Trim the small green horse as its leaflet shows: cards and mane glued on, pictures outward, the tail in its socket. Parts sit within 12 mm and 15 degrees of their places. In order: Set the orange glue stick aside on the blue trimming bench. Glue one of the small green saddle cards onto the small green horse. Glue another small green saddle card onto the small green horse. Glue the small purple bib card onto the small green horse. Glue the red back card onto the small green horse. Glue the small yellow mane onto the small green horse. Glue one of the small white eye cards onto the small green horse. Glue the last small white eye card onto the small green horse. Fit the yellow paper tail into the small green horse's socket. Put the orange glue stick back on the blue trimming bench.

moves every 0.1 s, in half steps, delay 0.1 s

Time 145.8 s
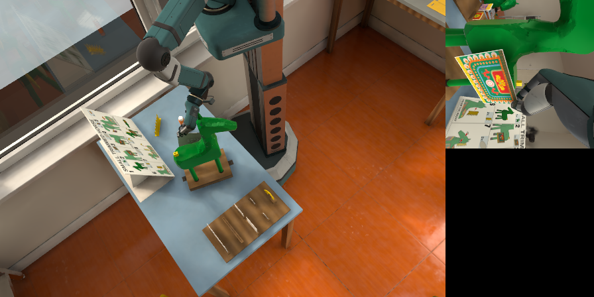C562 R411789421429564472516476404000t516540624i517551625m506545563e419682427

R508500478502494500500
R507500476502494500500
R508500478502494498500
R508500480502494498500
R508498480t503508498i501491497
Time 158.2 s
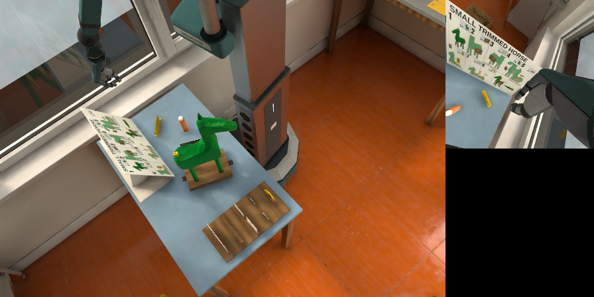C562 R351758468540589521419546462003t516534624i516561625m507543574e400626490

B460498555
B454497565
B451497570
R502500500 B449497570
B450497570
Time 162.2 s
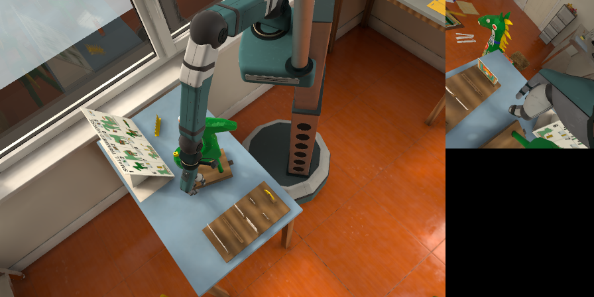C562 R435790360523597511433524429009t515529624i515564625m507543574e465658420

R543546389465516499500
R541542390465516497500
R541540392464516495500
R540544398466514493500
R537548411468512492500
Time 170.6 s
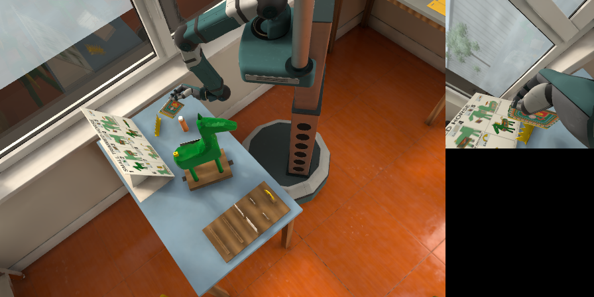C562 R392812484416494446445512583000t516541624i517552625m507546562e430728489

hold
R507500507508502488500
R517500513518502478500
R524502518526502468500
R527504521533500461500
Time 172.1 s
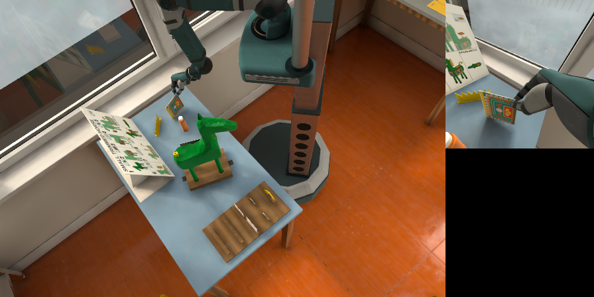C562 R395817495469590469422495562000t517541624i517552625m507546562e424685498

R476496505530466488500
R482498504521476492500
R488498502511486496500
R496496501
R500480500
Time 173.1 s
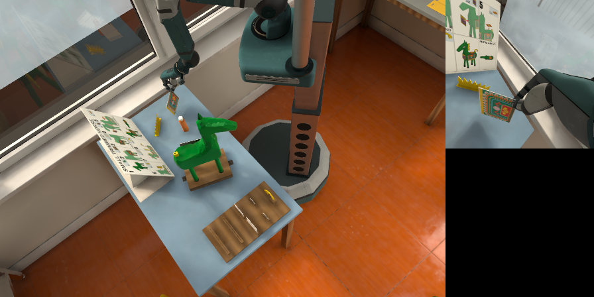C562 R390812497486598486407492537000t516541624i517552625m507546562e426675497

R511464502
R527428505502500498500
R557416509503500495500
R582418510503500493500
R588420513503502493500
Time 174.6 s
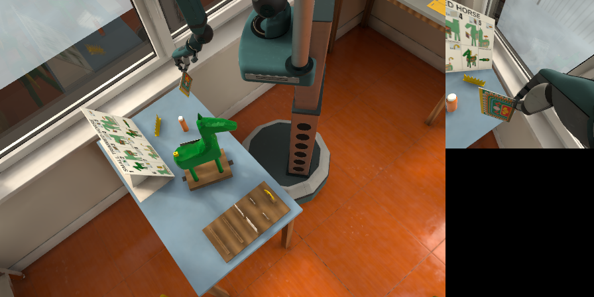C562 R412782500491599489407496538000t516541624i517552625m507546562e439643500

R500466500e496466501
R500482500e496482501
R500496500500500500500
hold
hold
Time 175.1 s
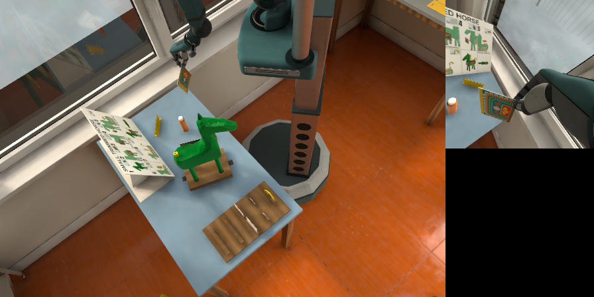C562 R412775500491599489407496538000t516541624i517552625m507546562e438637500

hold
hold
B502500505
B508500517
B516501535
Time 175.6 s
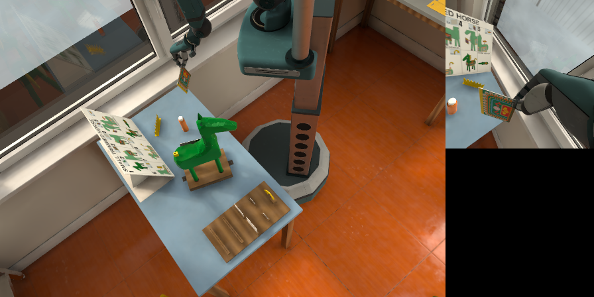C562 R412775500491599489407496537000t516541624i517552625m507546562e438636500

B523501554
R498500498 B528502568
R500500498 B532503579
B534504583
R500500498 B534504580
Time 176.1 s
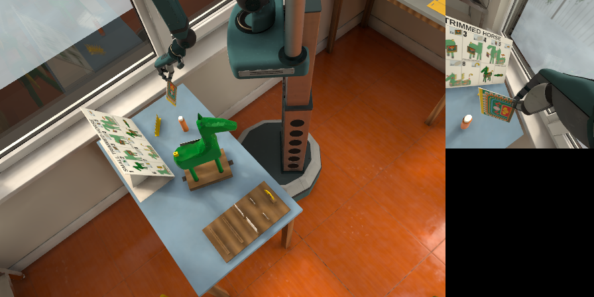C562 R396775480493599487402496519000t516541624i517552625m507546562e424636487

B532504573
B528503563
B522503550
R502498502 B515502535
B508502516
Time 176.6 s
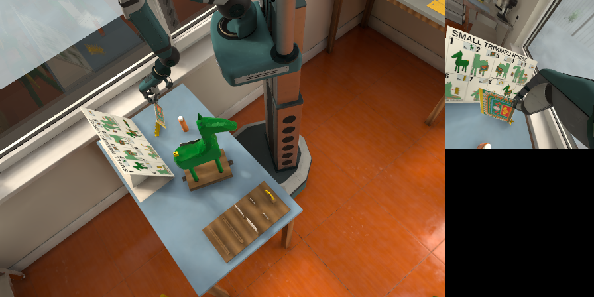C562 R385775453497599486400496496000t516541624i517552625m507546562e410636465

R501500504 B509502500
B520502489
B535501481
B547501475
B551501474
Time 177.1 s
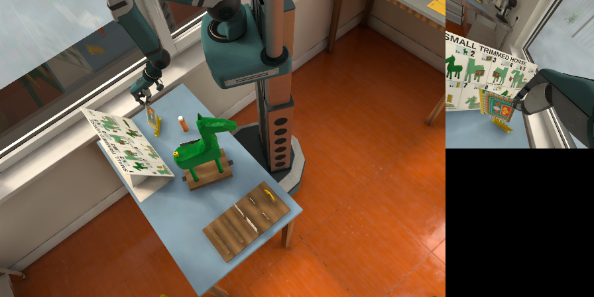C562 R373775453496599487400495498000t516541624i517552625m507546562e400636463

B548501475
B538501478
B523501485
hold
R506496501
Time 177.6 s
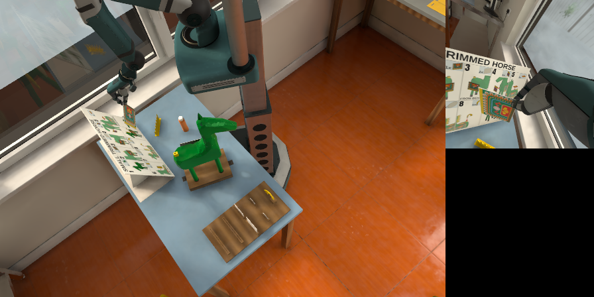C562 R351775457496599487400496505000t516541624i517552625m507546562e377636465

hold
hold
hold
hold
hold
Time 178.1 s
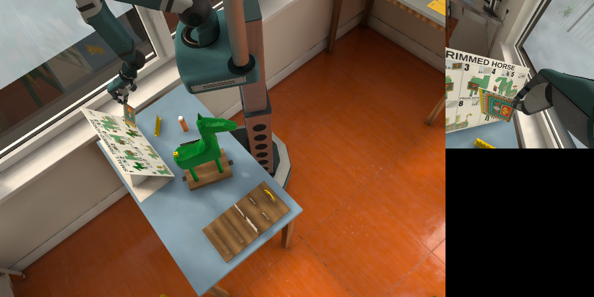C562 R352775457495599487400496505000t516541624i517552625m507546562e377636466

hold
hold
R502508502500500492500 B500500500
R507516503503500483500
R511522504503500477500
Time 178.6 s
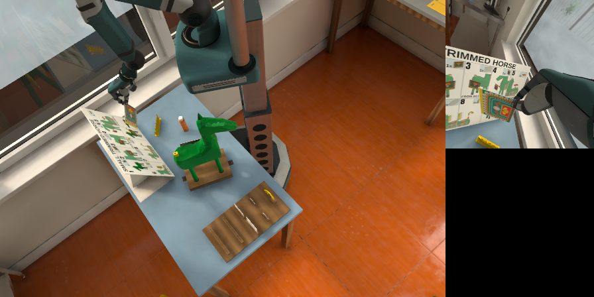C562 R353776457499599487400500505000t516541624i517552625m507546562e377636466

R516526507504500469500
R520534508506502458500
R524542509506502448500
R529548512506500442500
R531548512508500439500
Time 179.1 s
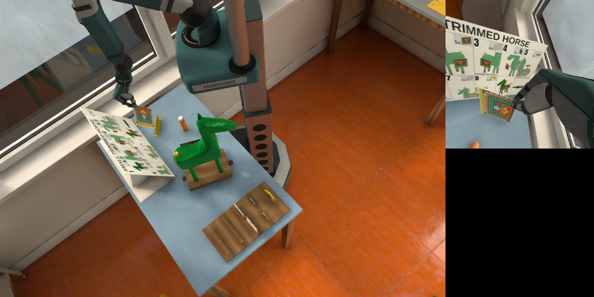C562 R359784459531595491405532506000t516541624i517552625m507546562e376638466

R533548512508500437500
R533548514506500438500
R533550514506500438500
R533552512506500438500
R535554511504500438500
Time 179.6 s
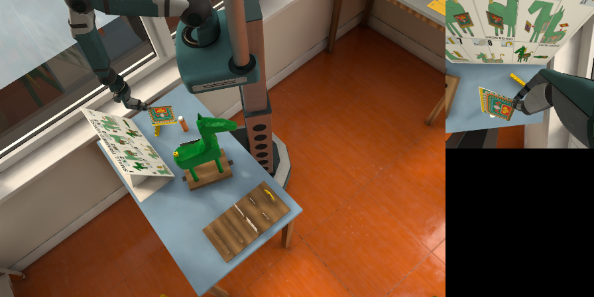C562 R371798463582557496443582510000t516541624i517552625m507546562e367655468

R535556511502500440500
R531556510501500447500
R526556509500500459500
R519552504499500476500
R513544502500500488500
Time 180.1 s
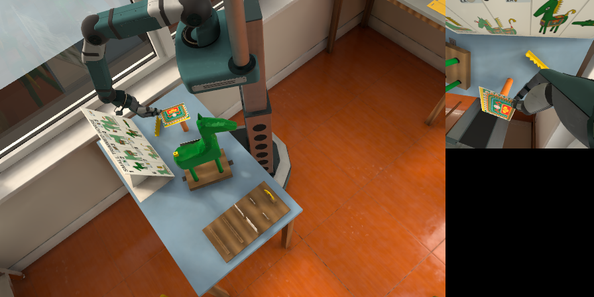C562 R379812466599513496487599511000t516541624i517552625m507546562e362690470

R506526501
hold
R498500500500500500500
hold
hold
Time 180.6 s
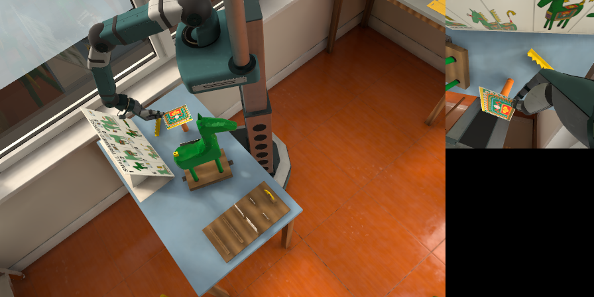C562 R380816466599510496491599511000t516541624i517552625m507546562e363699470

R502510500500500498500
R504520499499500496500
R502520500
R500516500
R500514500500500500500
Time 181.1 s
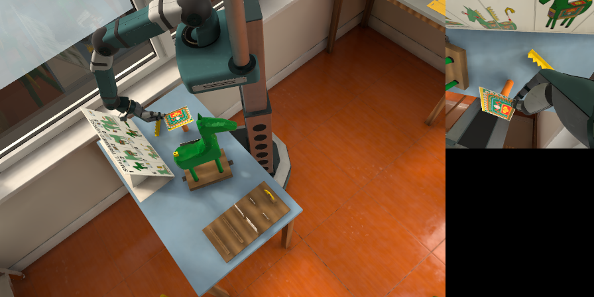C562 R381819466600508497493599511000t516541624i517552625m507546562e364704470

R500514500
hold
R500502500
hold
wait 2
R507492505500502500500
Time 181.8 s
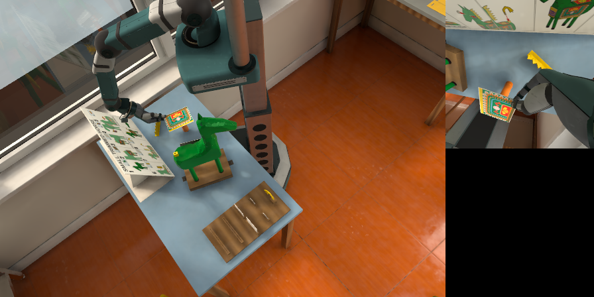C562 R381822466600508497493599511000t516541624i517552625m507546562e365707470

R514486509500504500500
R517496511500506500500
R516510509
R509510506500502500500
R504504501
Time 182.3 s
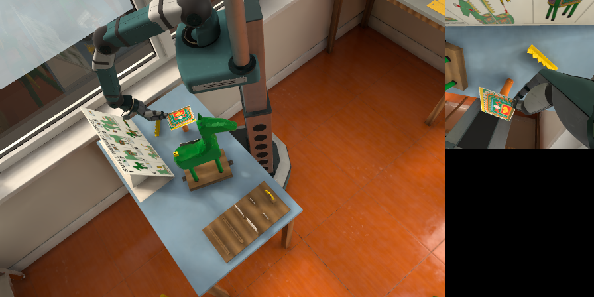C562 R384821468600508494493599511000t516541624i517552625m507546562e365705472

hold
R502498500
R507490505502502500500
R514486507502506502500
R516498509502506502500
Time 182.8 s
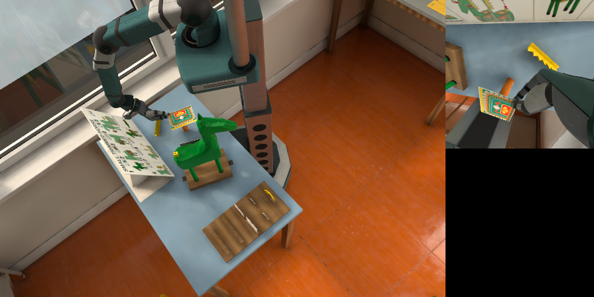C562 R385821468599508493493599512000t516541624i517552625m507546562e364704473

R516510509
R509510506500502500500
R502504502
hold
R500498500
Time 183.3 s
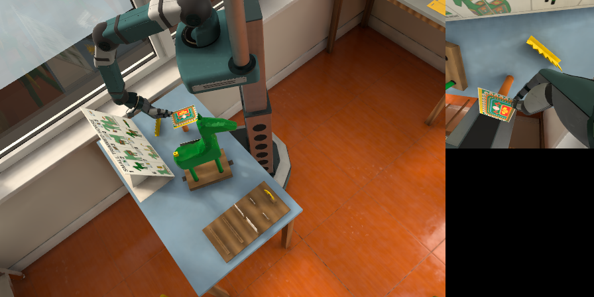C562 R388822470599508489493599513000t516541624i517552625m507546562e364703475

R500492508500504500500
R498486519500508498500
R499498523500510498500
R500512518500510498500
R500510510
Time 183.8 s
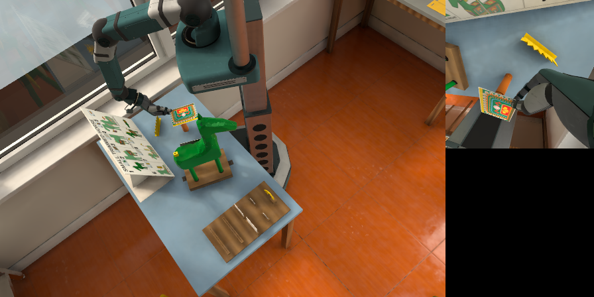C562 R388820472599508485494599513000t516541624i517552625m507546562e364702479

hold
hold
hold
R493492497500498500500
R484486493500496500500
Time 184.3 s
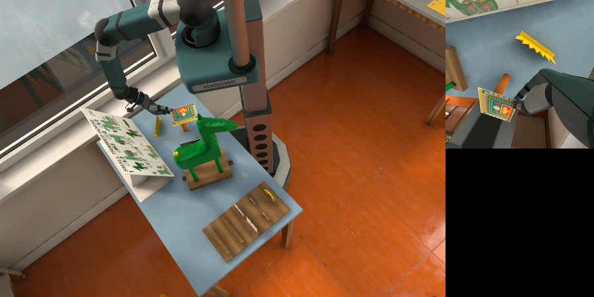C562 R388821474598507482495599513000t516541624i517552625m507546562e365704481

R480496492500494500500
R484510491
R491512496500498500500
hold
hold
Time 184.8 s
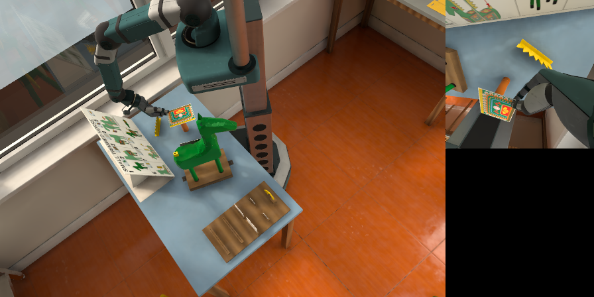C562 R384822472599507485495599513000t516541624i517552625m507546562e365705479

R498498500
R491490498500498500500
R484486493498496500500
R484498491498494500500
R484512491
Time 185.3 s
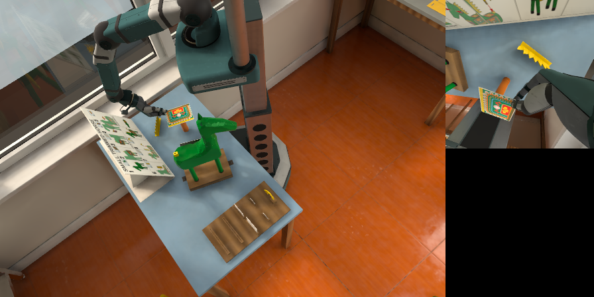C562 R382820472599507487494599512000t516541624i517552625m507546562e365704478

R491512494500498498500
hold
hold
Rt500509497
hold
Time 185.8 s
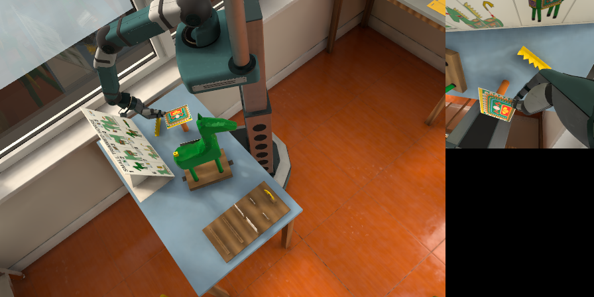C562 R380822471599507489495599512000t516541624i517552625m507546562e365708476

hold
R500478500
R500454498
R499438486504498501500
R503428467510496500500
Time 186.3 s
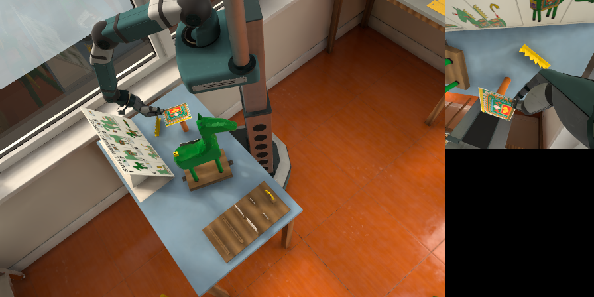C562 R380815470599507489494599512000t515541624i517552625m507546562e364702476

R510420437520494496500
R517418415528492496500
R524420405533490499500
R528422407533490501500
R526422409533490501500
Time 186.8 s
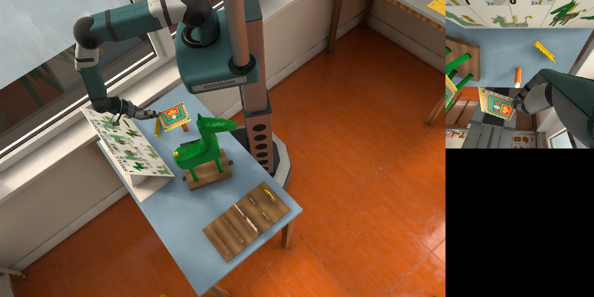C562 R383796453600508497493595531000t515541624i517552625m507546562e364680456

R522422410531490504500
R520422408532490508500
R518424407531490510500
R519434404531492512500
R523446401534494516500
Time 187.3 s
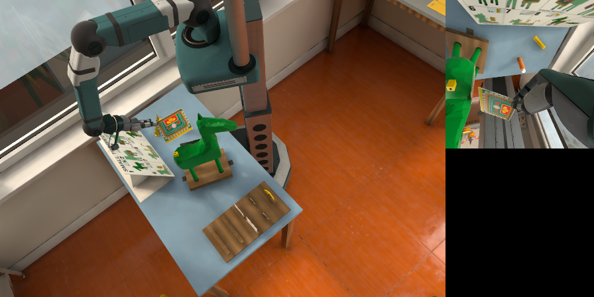C562 R390775427598514511482580557000t515541624i517552625m507546562e378663430

R526462397535496523500
R532476396539500529500
R543492401541502532500
R553506412542504536500
R561518428543506540500
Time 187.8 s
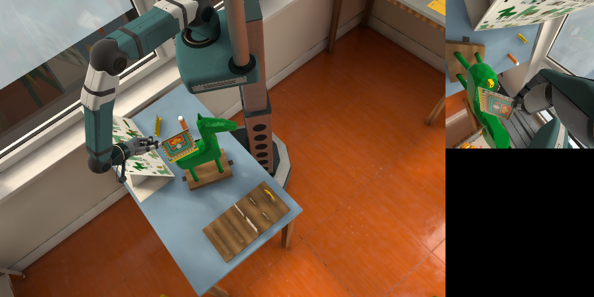C562 R401767397591534523463544582000t515541624i517552625m507546562e396663410

R568528445544506544500
R570540461544504544500
R564552473541502541500
R545560483533502532500
R527562490524500520500
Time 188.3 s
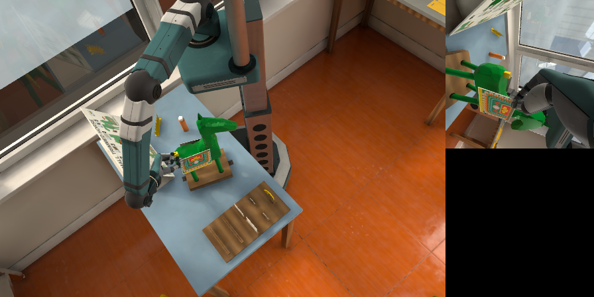C562 R419778384574555540458491590000t515541624i517552625m507546562e415680395

R514556499516500509500
R505544505511500502500
R499524506
hold
R498500500
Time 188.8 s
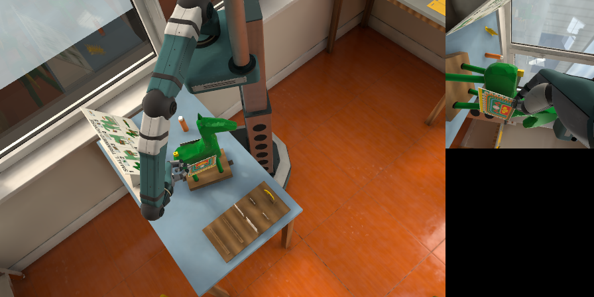C562 R422789384570554546459478588000t515541624i517552625m507546562e420701395

hold
R498500502
R496500511502502500500
R492500520502504500500
R490500522500504498500
R491500524500504498500
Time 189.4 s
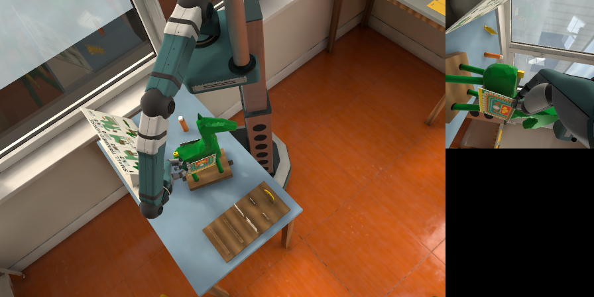C562 R421789386571554545460478589000t515541624i517552625m507546562e418700396

R493500524502504500500
R494500522502504500500
R496498519
R497498513500502500500
R497500507
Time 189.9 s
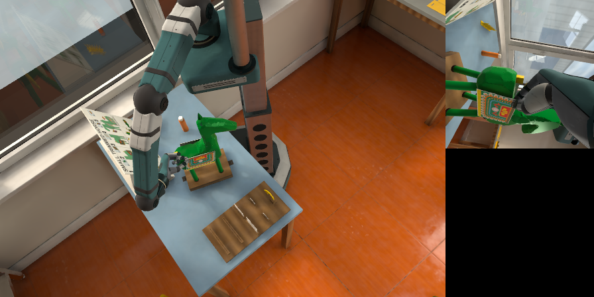C562 R419789392574552543464478590000t515541624i517552625m507546562e415696396

hold
hold
Rt502510497i501492497
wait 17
R500500500
hold
R502500498
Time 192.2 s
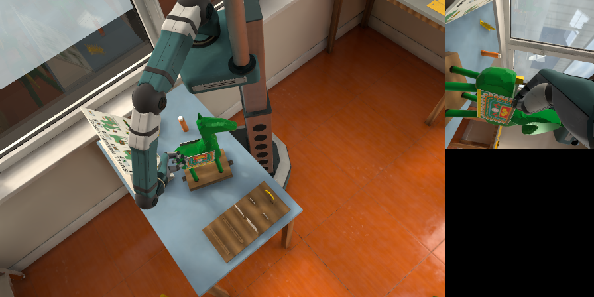C562 R418789393574553542464478591000t515541624i517553625m507546562e414695396

hold
R500500498
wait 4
R500498500
hold
hold
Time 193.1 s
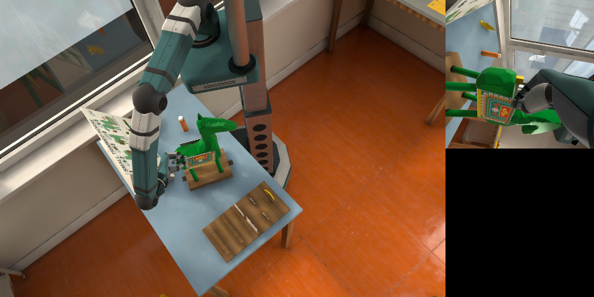C562 R418789392574553542464478591000t516542624i517553625m507546562e414696396

R502498498
R501498496
hold
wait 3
R500500502
R501500504
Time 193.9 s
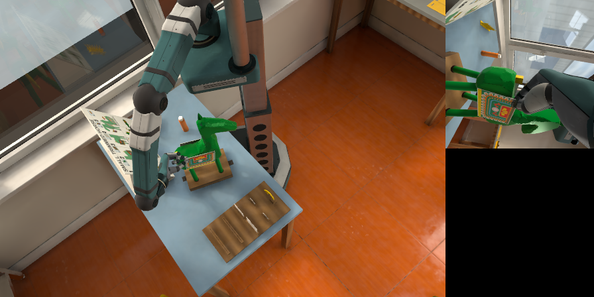C562 R419789392574553543464477590000t515542624i517553625m507546562e415696396

R501500506
R501500506
hold
hold
hold
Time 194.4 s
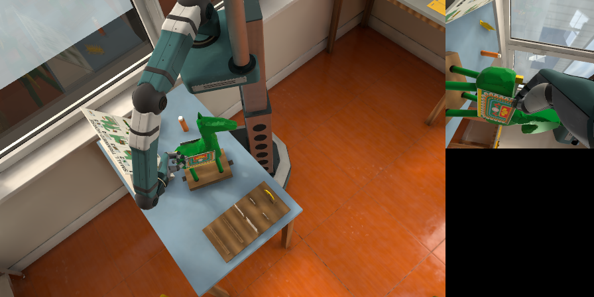C562 R419789393574553542464478591000t515542624i517553625m507546562e414695396

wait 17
R500500502495500497500
R500500502489498494500
R498500500487498495500
R498500500487498497500
R500500502489498496500
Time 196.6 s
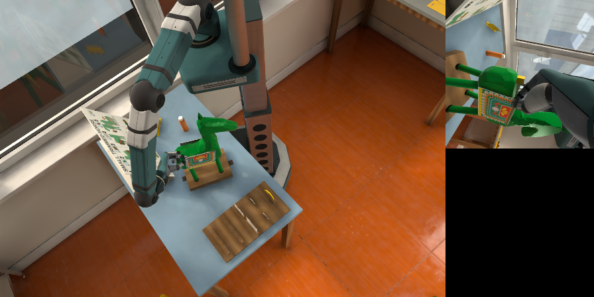C562 R419789393575553539462486591000t516542624i517553625m507546562e414692396

R500498500491498496500
hold
hold
hold
R507500482500496500500
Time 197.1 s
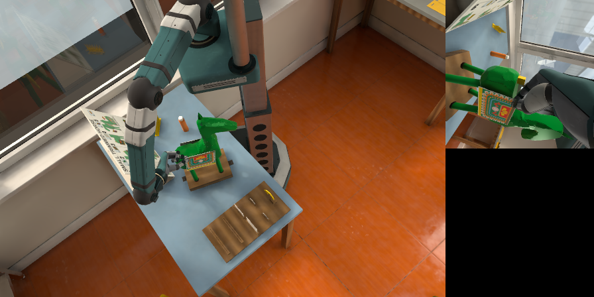C562 R419789393576553537461491592000t516542624i517553625m507546562e413688396

R511498465498492498500
R498488468493492485500
R478474482486492470500
R455462501477494458500
R444452515472496451500
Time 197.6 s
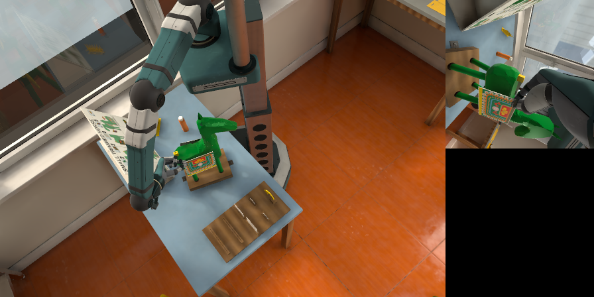C562 R417785387581545539455505589000t516542624i517553625m507546562e414690396

R439452529467496450500
R436454537465496450500
R435462552462498455500
R436470566461500457500
R441482579460502463500
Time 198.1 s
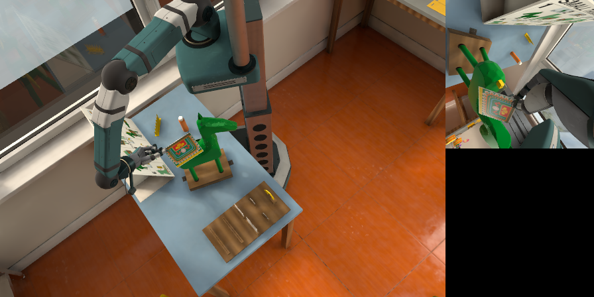C562 R400772397594516530466553578000t516542624i517553625m507546562e397678405

R446498586461506469500
R455516591463508477500
R464534595466510482500
R474548595469512490500
R481560596472514493500
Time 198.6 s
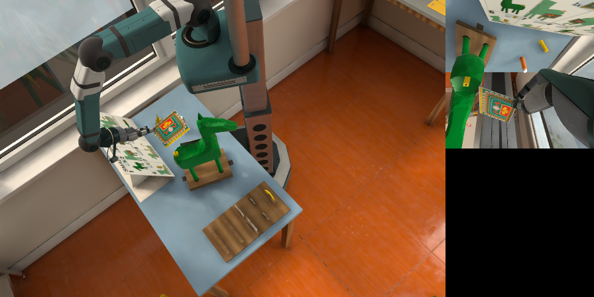C562 R387775422598502520487583555000t516542624i517553625m507546562e379672424

R482566593473516497500t501508497i502490496
R484566591473516499500
R481566589474516501500
R478568590474518503500
R478568590475518505500
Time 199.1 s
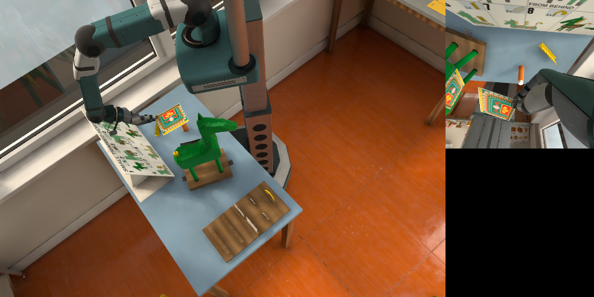C562 R382791445600502505496594535000t516541624i517552625m507546562e366681448

R479568588477516507500
R486566572481512506500
R493562555485508507500
R496554531491506506500
R499546516
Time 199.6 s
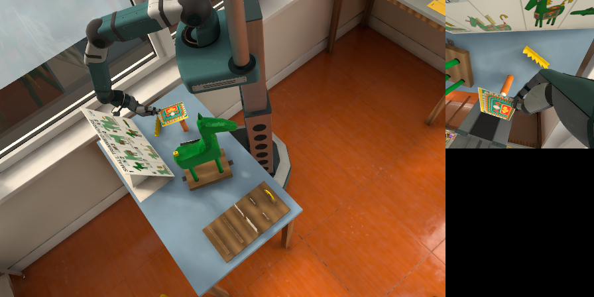C562 R378810467599506491495599516000t516541624i517552625m507546562e363696472

R501526504
hold
hold
R500500500
hold
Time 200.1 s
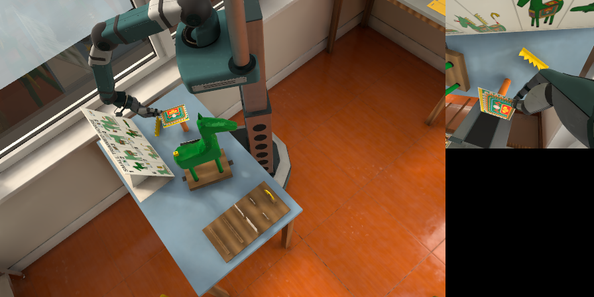C562 R377816469599507489494599515000t516541624i517552625m507546562e364702474

hold
R502510498
R502518498
R502518498
R500516500500500502500
R500514500
